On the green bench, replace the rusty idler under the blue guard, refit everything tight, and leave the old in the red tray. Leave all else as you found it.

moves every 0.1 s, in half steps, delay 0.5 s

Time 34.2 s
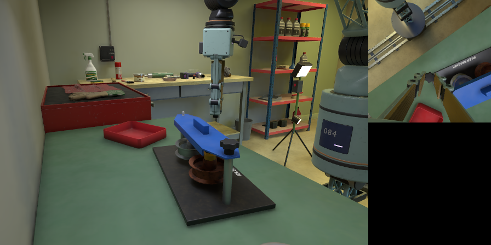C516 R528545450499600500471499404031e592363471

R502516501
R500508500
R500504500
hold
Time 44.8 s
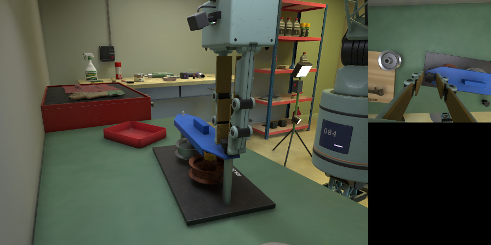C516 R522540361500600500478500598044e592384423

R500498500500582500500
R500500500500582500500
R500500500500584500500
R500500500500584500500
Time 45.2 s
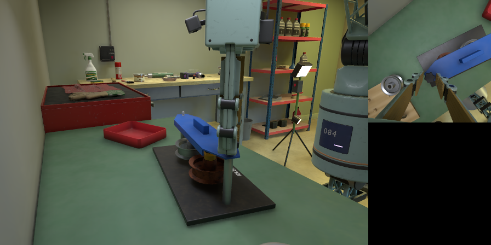C516 R522540361500600500538500592044e592384423

R500500500501584498500
R500500500501584498500
R500500500500582500500
R500500500500582500500
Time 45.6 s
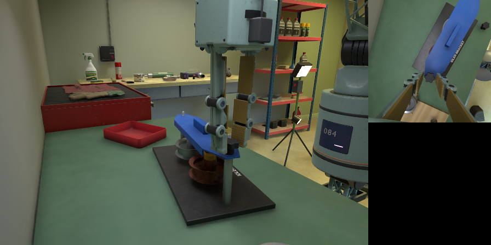C516 R522540361500600500584500554044e592384423

R500500500500582500500
R498500499500582500500
R500500500500584500500
R500500500500584500500
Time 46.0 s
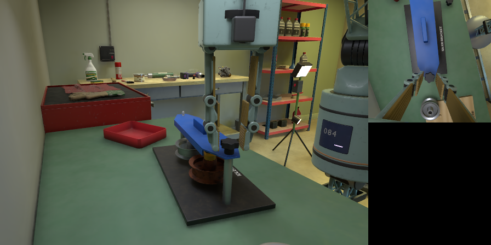C516 R522540361500600500600500496044e592384423

R500502500500584500500
R500500500500584500500
R500500500500582500500
R500500500500582500500
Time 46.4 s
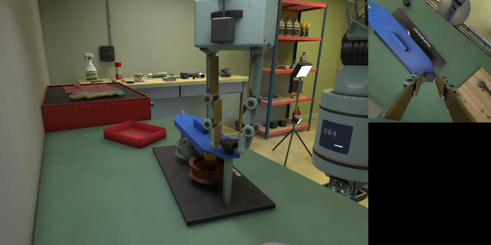C516 R522540361500600500580500440044e592384423

R500500500500582500500
R500500500500584500500
R500500500500584500500
R500500500500564500500
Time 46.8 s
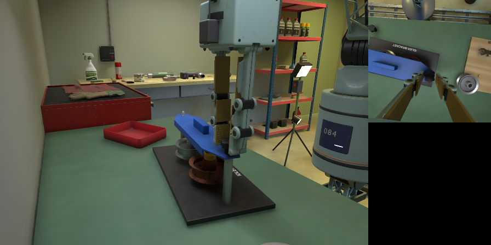C516 R522540361500600500530500405044e592384423

R500500500500532500500
hold
hold
R500500500500500500460
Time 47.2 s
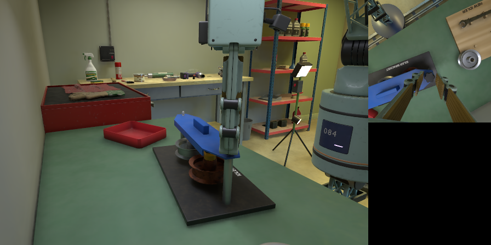C516 R522540361500600500471500404044e592384423

R500498500500500500460
R500500500500500500460
R500500500500498500467
hold
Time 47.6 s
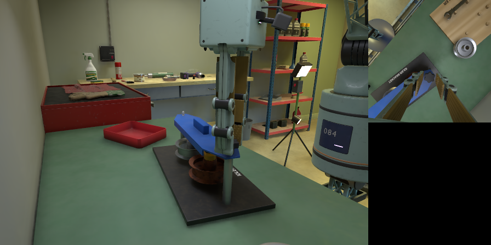C516 R522540361500600500450500413044e592384423

R500500500500500500500
R500500500500482500500
R500500500500450500500
R500500500500426500500
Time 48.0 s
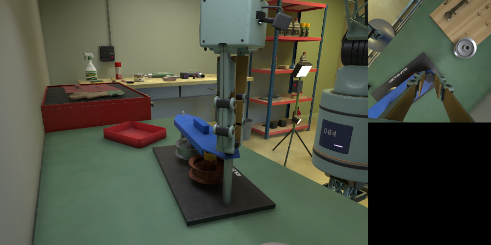C516 R522540361500600500450500413032e592384423

R500500500500418500500
R500500500500416500500
R500500500500416500500
R500500500500416500500
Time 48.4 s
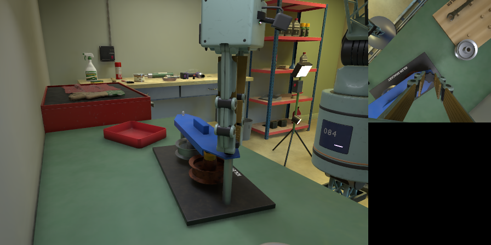C516 R522540361500600500459500409031e592384423

R500500500500416500500
R500500500500418500500
R500500500500418500500
R500500500500418500500
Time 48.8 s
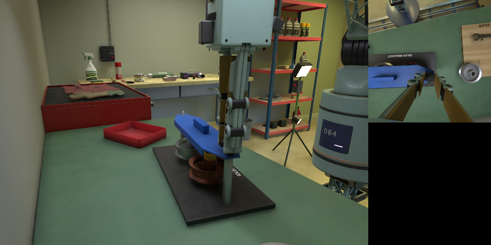C516 R522540361500600500518500402031e592384423

R500500500500416500500
R500500500500416500500
R499500502500416500500
R499500502500416500500
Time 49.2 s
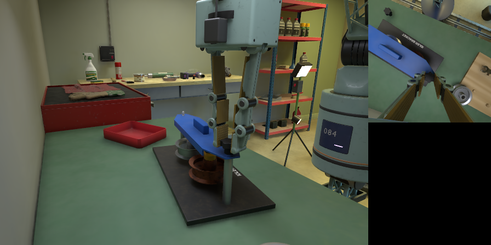C516 R522540361500600500565500424031e592384423

R499500502500418500500
R500500500500418500500
R499500502500416500500
R499500502500416500500
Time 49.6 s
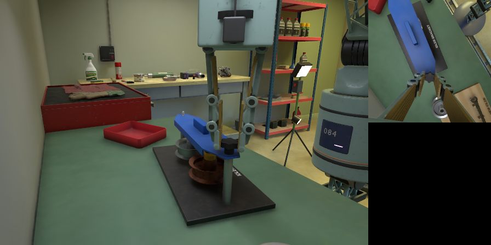C516 R522540361500600500598500483031e592384423

R497500501500416500500
R497500501500416500500
R497500501500416500500
R497500501500416500500
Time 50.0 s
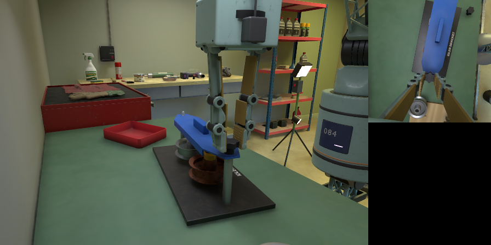C516 R522540361500600500591500542031e592384423

R498500499500418500500
R498500499500418500500
R498500499500418500500
R497500501500416500500
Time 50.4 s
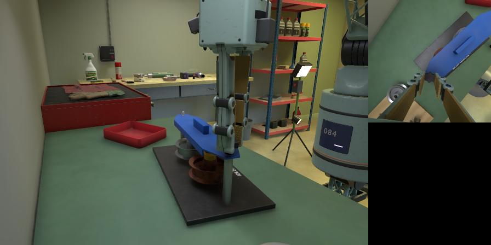C516 R522540361500600500557500582031e592384423

R497500501500422500513
R498500499500450500500
hold
R498498499
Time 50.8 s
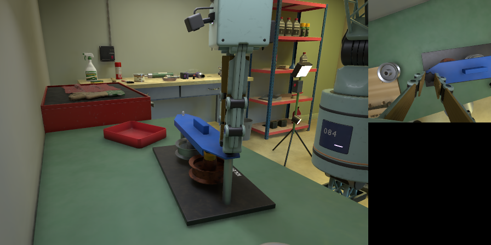C516 R522540361500600500492500600031e592384423

hold
hold
R500500500500506500500
R500500500500534500500
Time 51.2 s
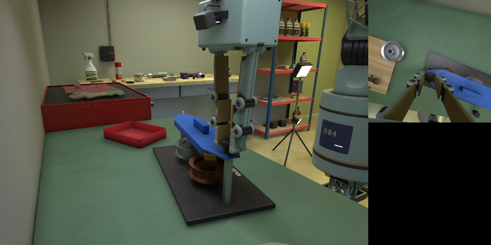C516 R522540361500600500449500586038e592384423

R500500500500566500500
R500500500500582500500
R500500500500584500500
R500500500500586500500
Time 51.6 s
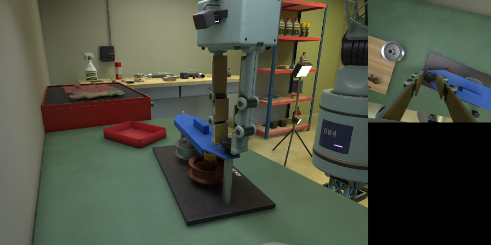C516 R522540361500600500450500586044e592384423

R500500500500586500500
R500500500500584500500
R500500500500584500500
R500500500500584500500
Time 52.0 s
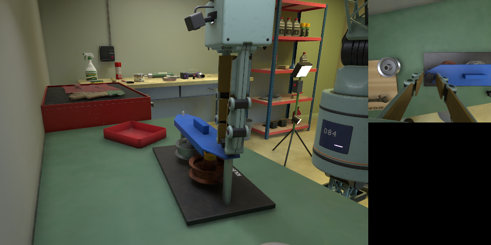C516 R522540361500600500494500600044e592384423

R500500500500584500500
R500500500500586500500
R500500500500586500500
R500500500500584500500
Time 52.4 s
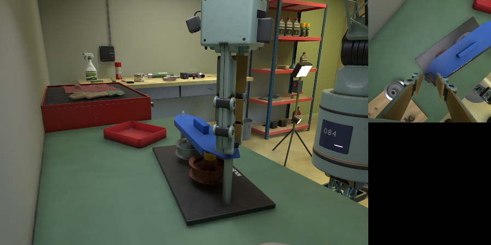C516 R522540361500600500553500585044e592384423

R500500500500582500500
R500500500500584500500
R500500500500586500500
R500500500500586500500
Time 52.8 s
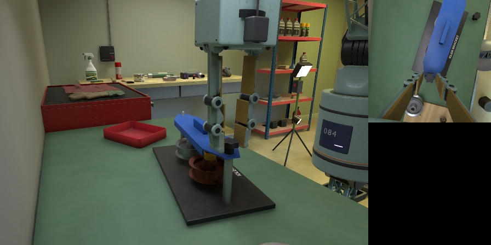C516 R522540361500600500593500538044e592384423

R500500500500584500500
R500500500500584500500
R500500500500584500500
R500500500500584500500
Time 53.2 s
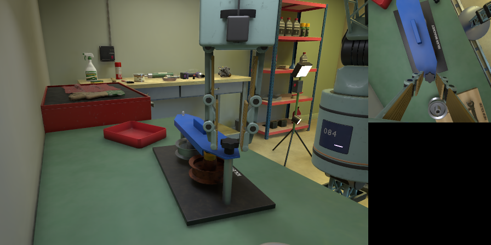C516 R522540361500600500597500477044e593384423

R500500500500584500500
R500500500498584499500
R500500500498584499500
R500500500500586500500
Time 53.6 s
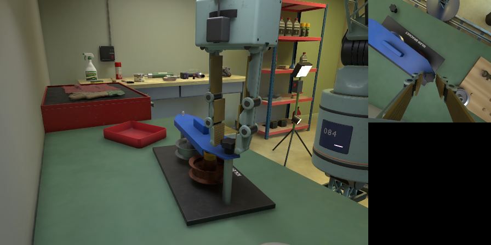C516 R522540361500600500566500425044e593384423

R500500500500586500500
R500500500500584500500
R500500500500584500500
R500500500500584500500
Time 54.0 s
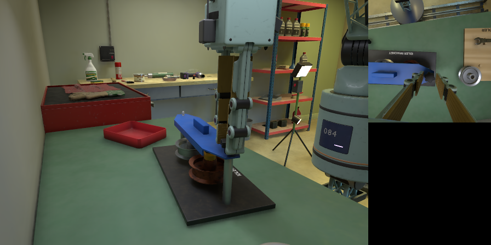C516 R522540361500600500510500401044e593384423

R500500500500584500500
R500500500500584500500
R500500500500584500500
R500500500500586500500
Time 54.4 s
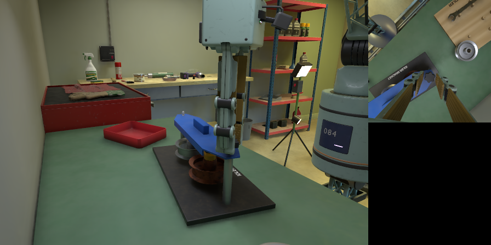C516 R522540361500600500451500413044e592384423

R500500500500576500500
R500500500500544500500
hold
hold
